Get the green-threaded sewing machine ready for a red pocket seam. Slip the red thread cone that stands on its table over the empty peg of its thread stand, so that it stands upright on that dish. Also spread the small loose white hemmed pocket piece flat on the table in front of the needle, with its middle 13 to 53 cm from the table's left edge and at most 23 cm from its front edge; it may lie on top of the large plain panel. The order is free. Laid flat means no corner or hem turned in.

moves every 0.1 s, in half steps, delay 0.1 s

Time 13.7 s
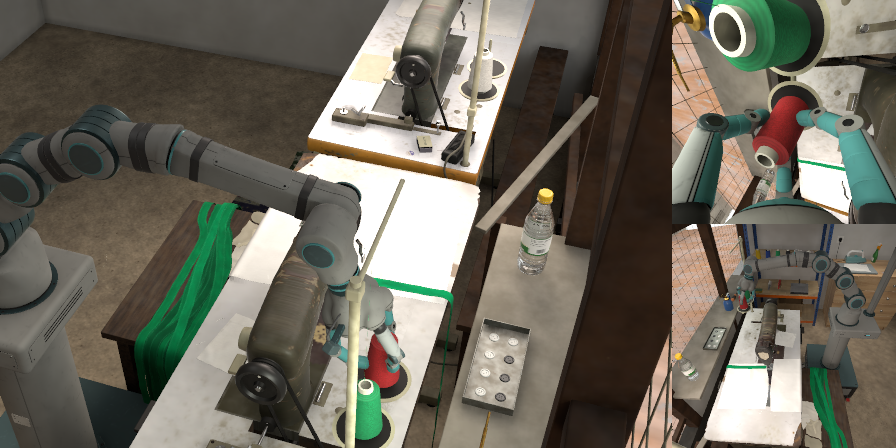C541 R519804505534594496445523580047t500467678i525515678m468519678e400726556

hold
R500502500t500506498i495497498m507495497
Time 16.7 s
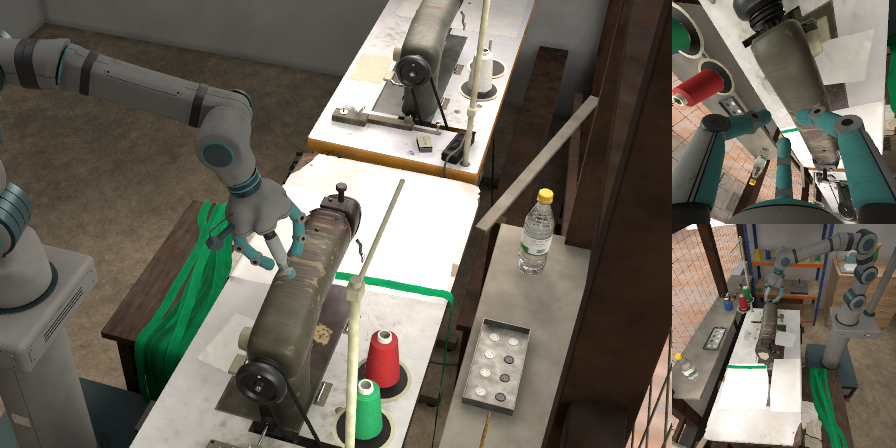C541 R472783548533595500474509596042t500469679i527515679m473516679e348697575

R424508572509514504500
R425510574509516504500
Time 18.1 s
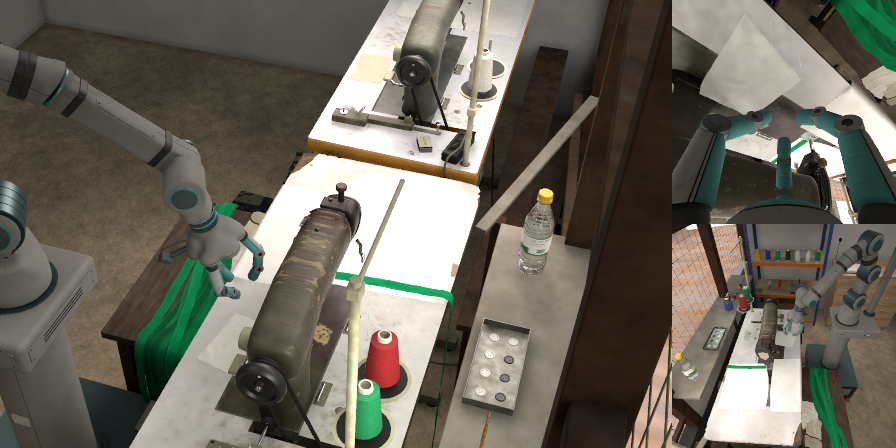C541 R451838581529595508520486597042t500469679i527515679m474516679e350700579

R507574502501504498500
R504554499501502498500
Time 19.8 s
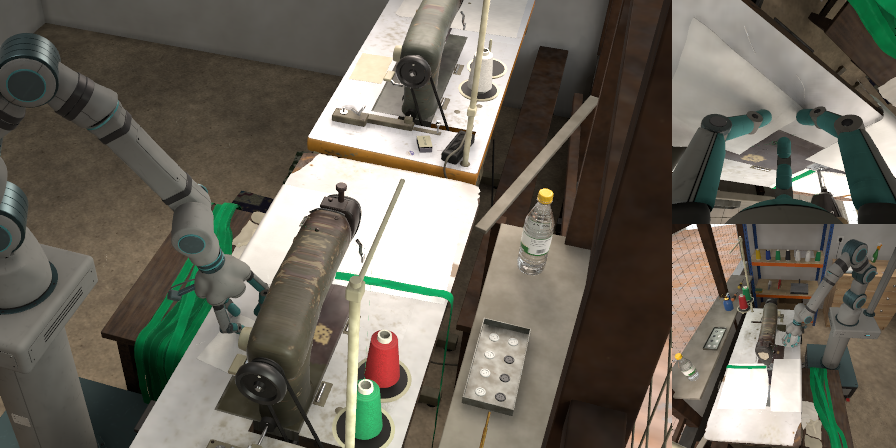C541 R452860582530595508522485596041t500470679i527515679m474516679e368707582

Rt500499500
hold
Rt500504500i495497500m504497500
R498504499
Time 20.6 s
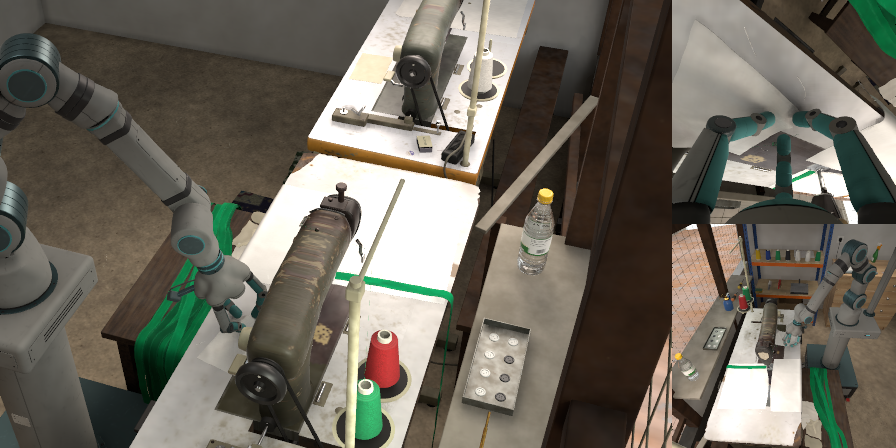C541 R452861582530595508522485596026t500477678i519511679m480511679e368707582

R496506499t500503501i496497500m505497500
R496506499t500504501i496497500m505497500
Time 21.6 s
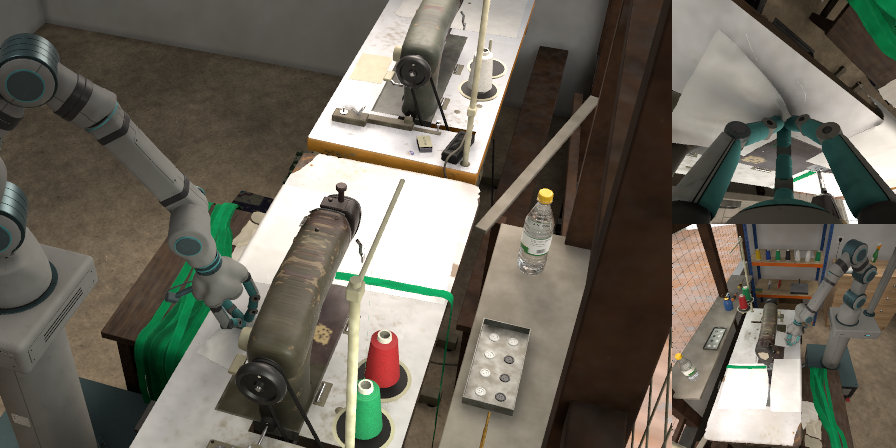C541 R451861581530595508522485596002t500490680i509507680m490505681e368707582

R492508500t500503498i496496498m506497497
Rt500505497i492493496m509495495
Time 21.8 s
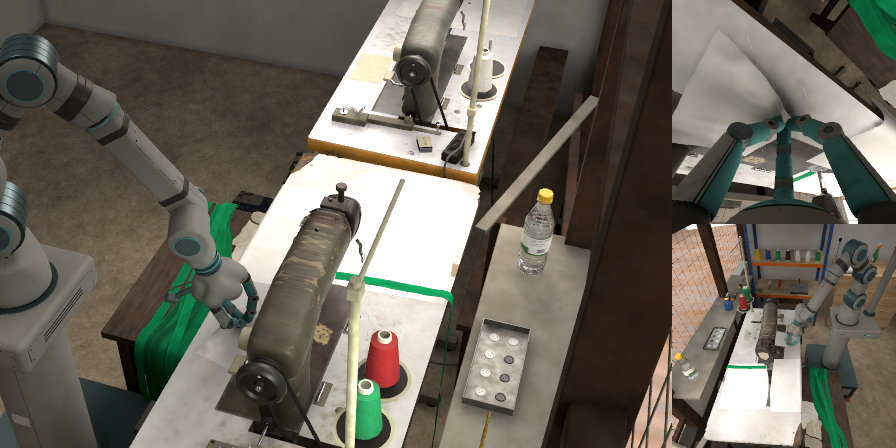C541 R450861581530595508522485596000t500491679i509507679m492504681e368707582

Rt500509496i488491494m512494492
R496508501t500510495i488491492m514493491
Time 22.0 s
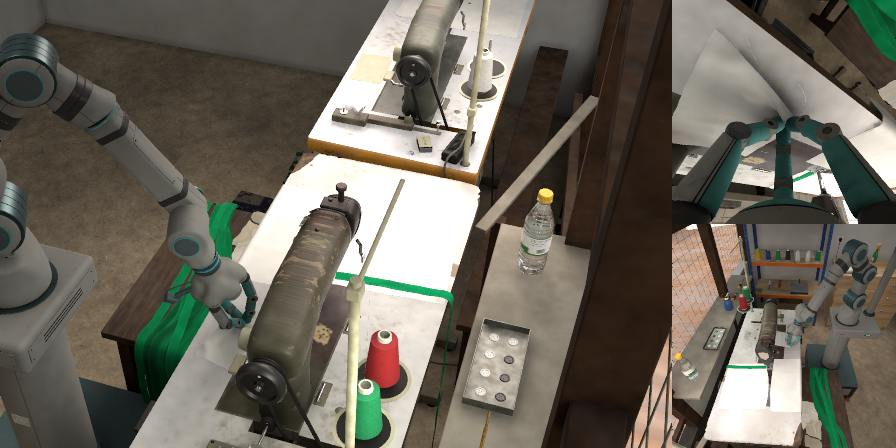C541 R450861581530595508522484596000t500491679i508507680m493504680e367707582

Ri488491492
Rm512493492
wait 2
R506492509499502496500
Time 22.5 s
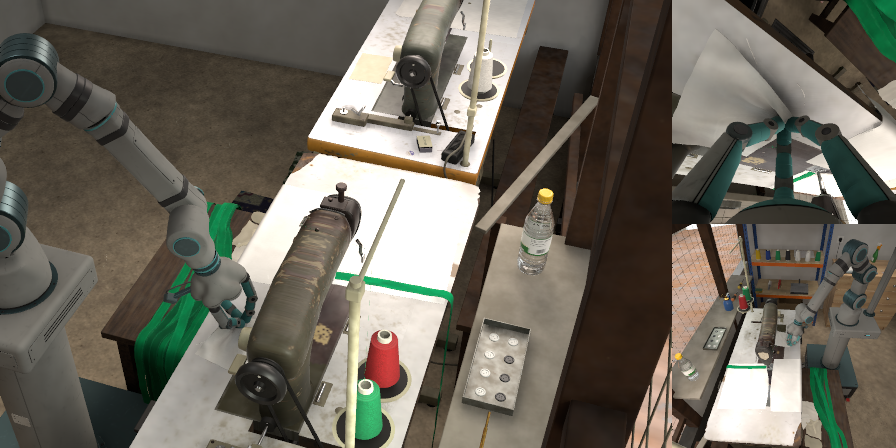C541 R450861581530595508522485596000t500491679i507507680m493504680e367707582

R515478519498504492500
R520468521497504490500t500508496i490492493m511494493
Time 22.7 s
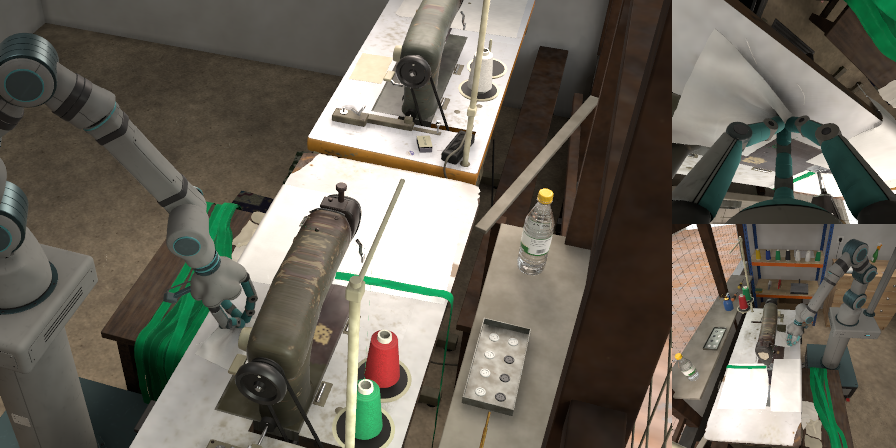C541 R451860582532594507523485596000t500491679i508507680m493504680e366706582

R517470518498504492500t500506497i493494495m508496495
R509480510t500505498i494494496m507496496
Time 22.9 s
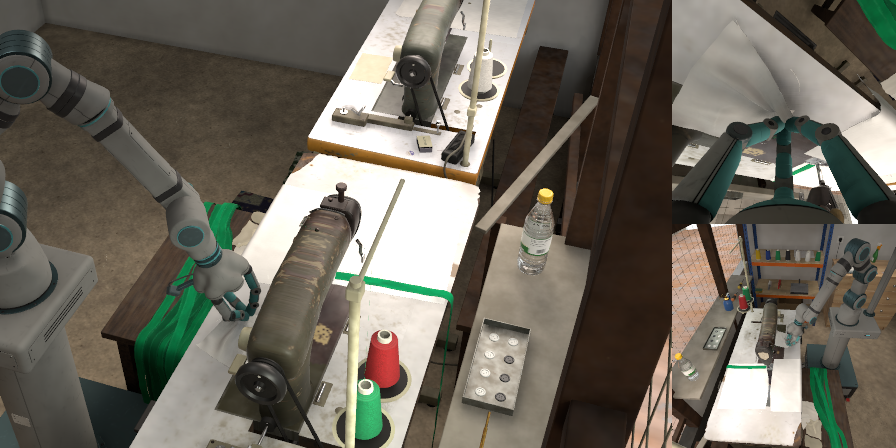C541 R453856584535594506524485596000t500491679i508507680m493504680e363705583

R503492503
hold
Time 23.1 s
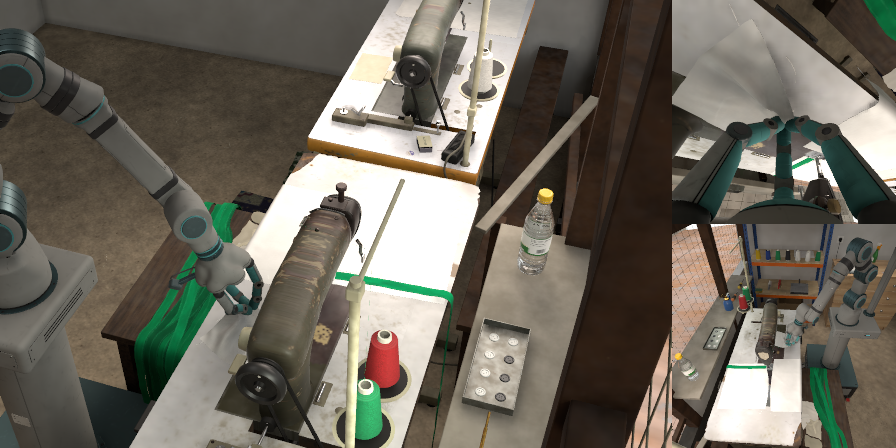C541 R454855585536593505524485596000t500491679i508507680m492504680e362705583

hold
hold
R500500500
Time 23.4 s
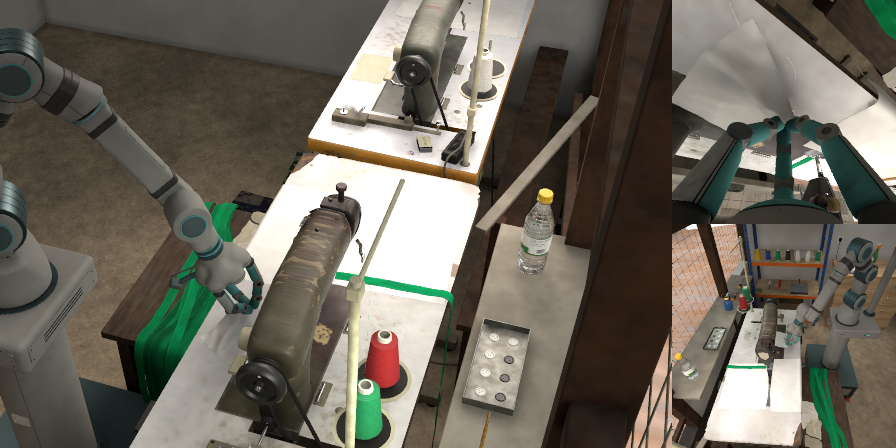C541 R454855585536593506524485596000t500491680i508507680m492504680e362705583

R503500503499502498500
R510500514498506494500
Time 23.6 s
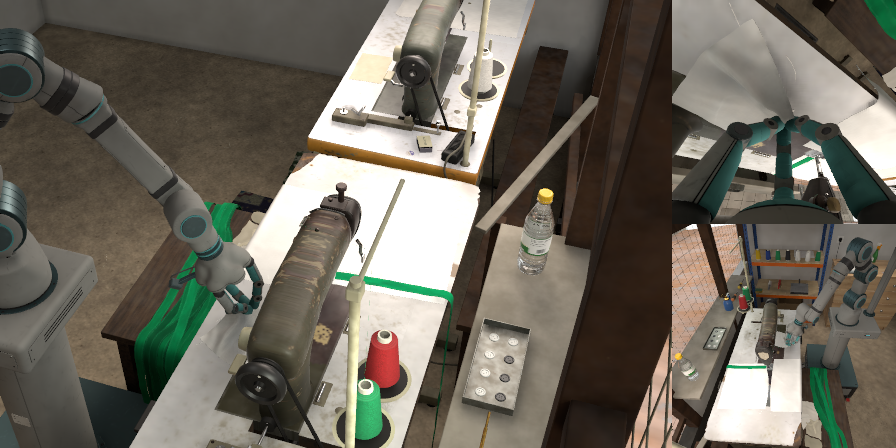C541 R454855586537593505525485596000t500491680i508507680m492504680e362705583

R513500524498508492500
R514500529497510490500t500507496i492493494m509495494
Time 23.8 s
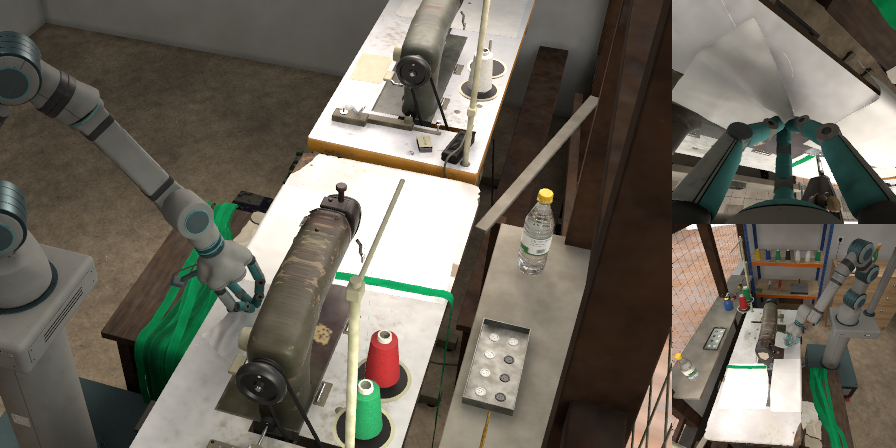C541 R456855588539592503527485595000t500491680i508507680m492504680e358708582

R517498533499510488500i491493494m510494493e457544493
R520500534499510488500t500508496i490492494m511494493e465544495
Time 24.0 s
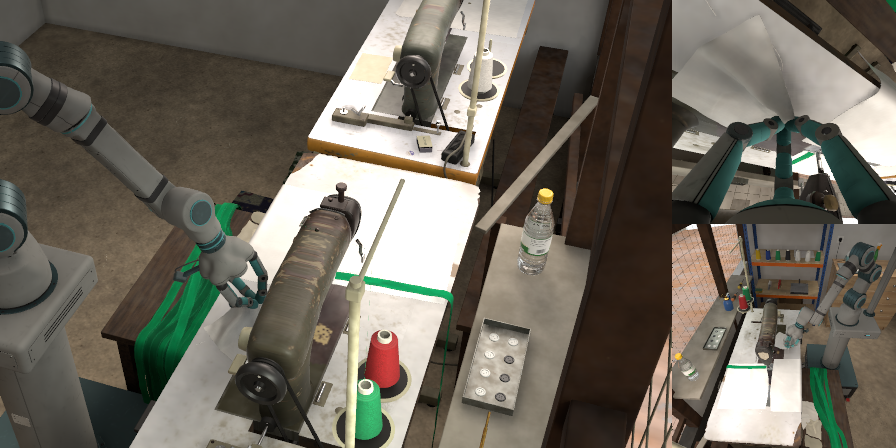C541 R458855592543590500531485594000t500491679i508507680m492504680e354713582

R519500538499512488500t500509495i489492492m512493492e472544497
R521498548499514488500t500510495i488491492m513493492e482542501
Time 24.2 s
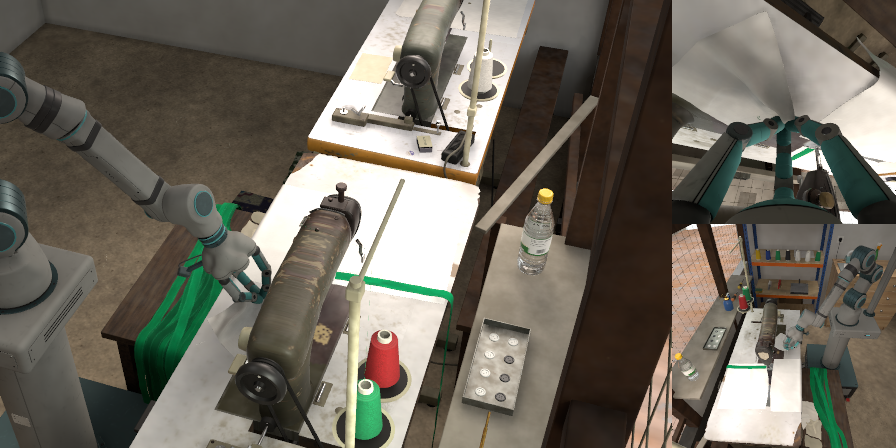C541 R460855596546589497534485593000t500491679i508507680m493504680e351718582

R523498556499516488500
R521500563502516491500t500508496i490492493m511494493
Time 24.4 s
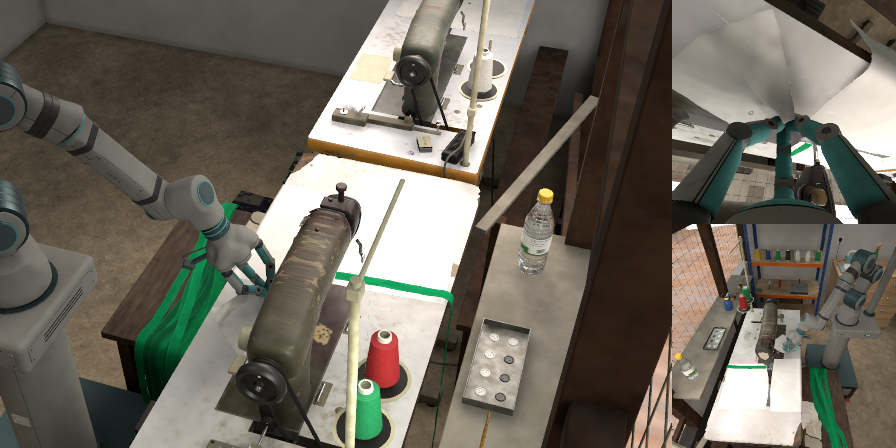C541 R463855602550586494539484591000t500491679i508507680m493504680e350722582

R519500563507512494500t500509495i489491492m512493492
R519500561511510495500t500510495i488491492m513493492
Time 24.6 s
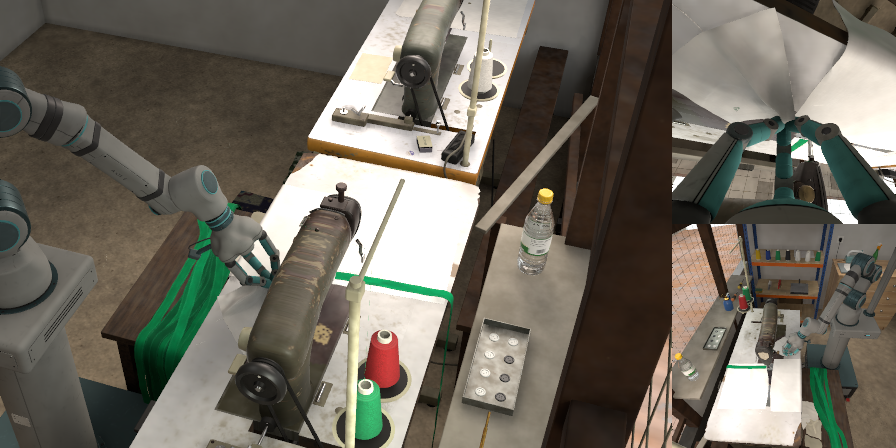C541 R465855609551585493544481588000t500491679i508507680m493504680e352725584

R516502558515506496500
R517500555520502497500t500509496i489492493m512493493
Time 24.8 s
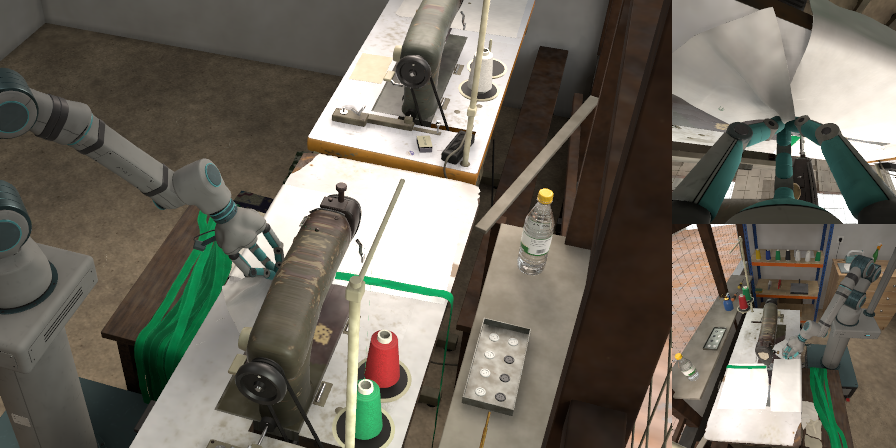C541 R467855615553585495546476585000t500491679i508507680m493504680e353726586

R517500554522502498500t500509495i488491492m513493492
R517502554525500499500
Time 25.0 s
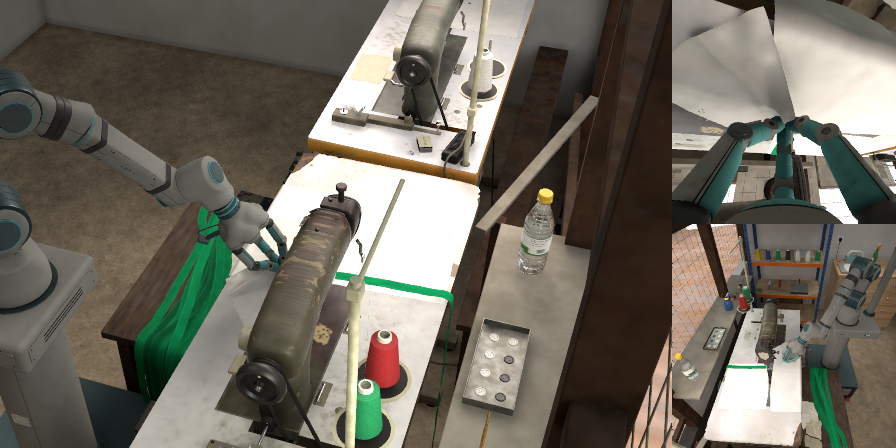C541 R469855622553585502547469583000t500491680i508507680m493504680e354727587

R516504552525498499500i489491492m512493492
R516502543520500499500t500510495i488491492m513492491
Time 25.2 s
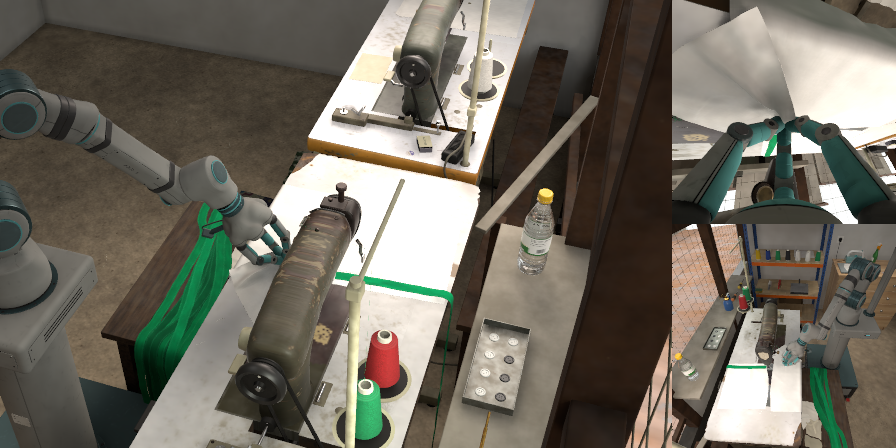C541 R471856628553584510546461580000t500491679i508507680m493504680e356728588

R511500532516500500500
R505500517510498499500t500508496i489492493m512493493
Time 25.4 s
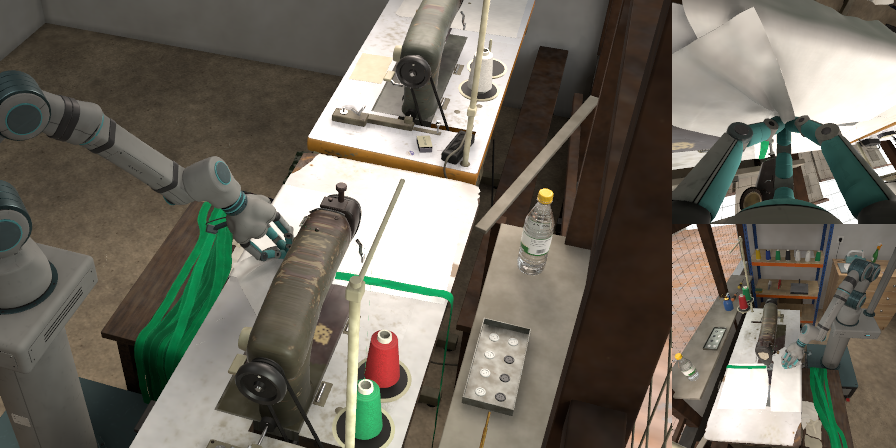C541 R472856632553583515547457577000t500491679i508507680m493504680e357729588

Ri490492494m510494494
Rt500505498i494494496m507496496
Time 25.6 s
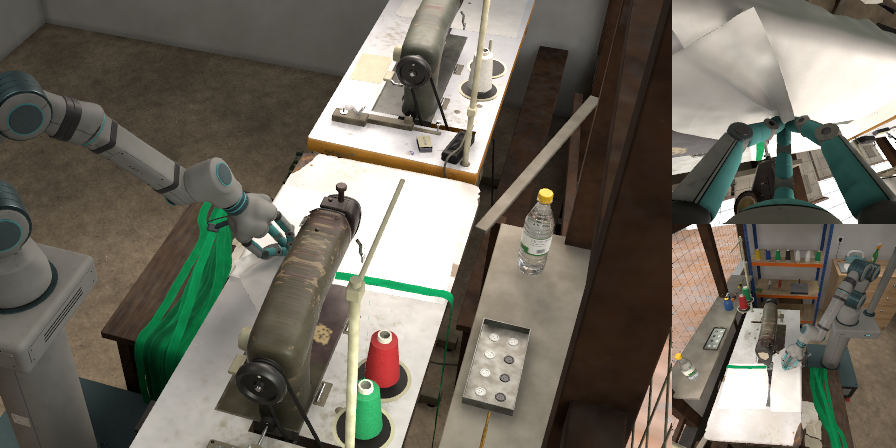C541 R473856632554583516546455577000t500491679i508507680m493504680e357729588

Rt500505497
Ri493494496
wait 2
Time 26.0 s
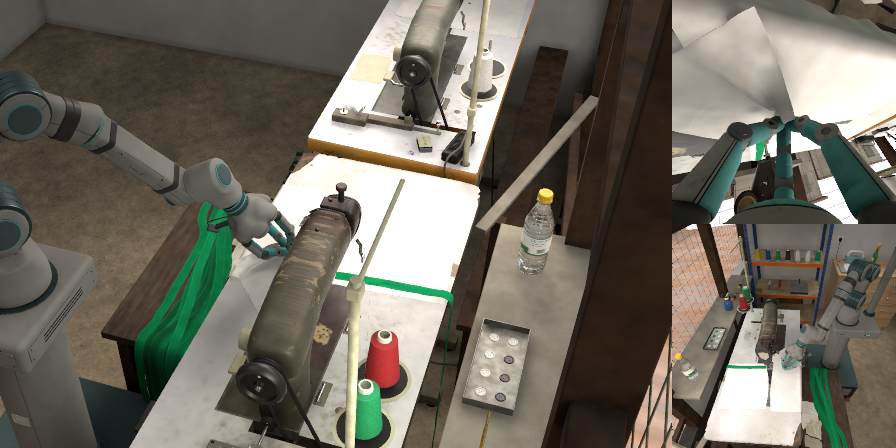C541 R473856632554583516546455577000t500490680i508506680m492504680e357729588

hold
Rt500505498i495495496m506497496
Rt500497499i502499498m499501498
Rt500487500i510504498m490506498
Rt500487500i513506499m487508499
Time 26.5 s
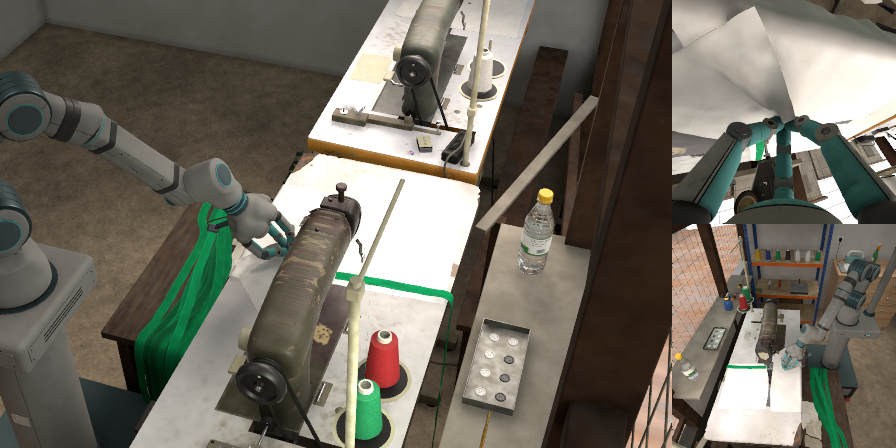C541 R473856632554583516546455577002t500489679i509506679m491505680e357729588

Rt500489500
hold
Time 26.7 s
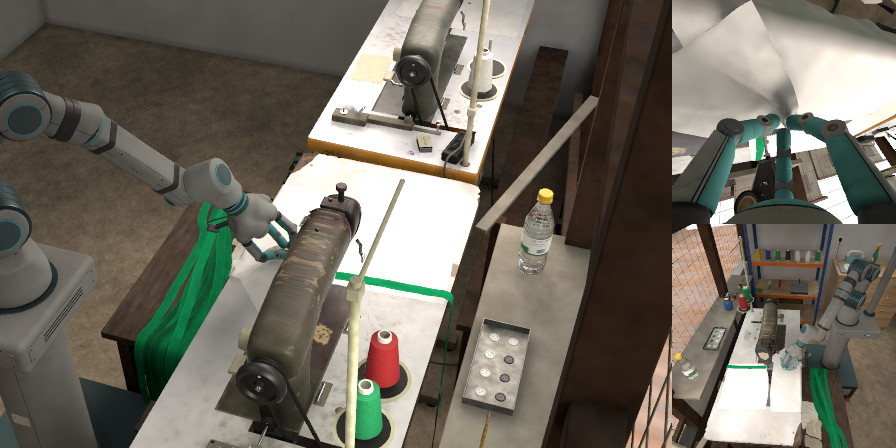C541 R473856632554583516546455577021t500479679i517510678m483510678e357729588

hold
hold
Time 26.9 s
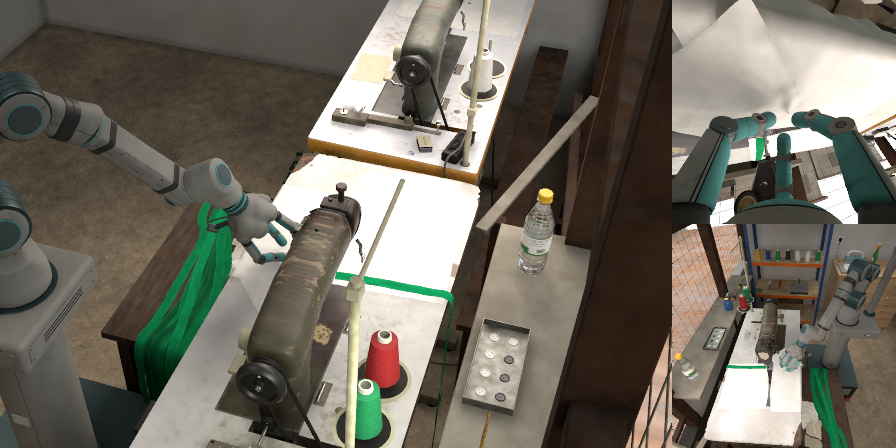C541 R473856632554583516546455577029t500476679i521512679m479512679e357729588

R495492504
R485476506
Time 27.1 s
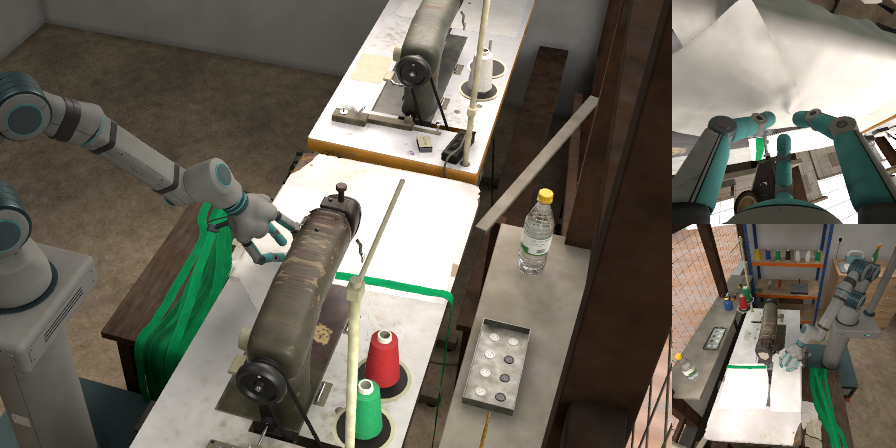C541 R472855633554583516546455577029t500476679i521512679m479512679e356729588

R476460511
R469450515
